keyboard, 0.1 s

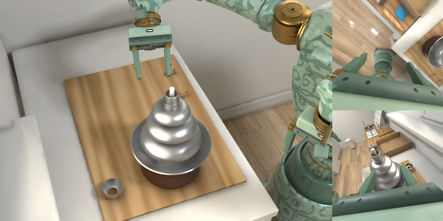R -29 735 808, 12 52 -84, -99 1 -14, 66. L 315 731 527, 0 100 0, -76 0 65, 110. Base. Camera 1045, 0 74 68, 100 0 0

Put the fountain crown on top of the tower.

R> w10 e1 B 0 -2 1.0
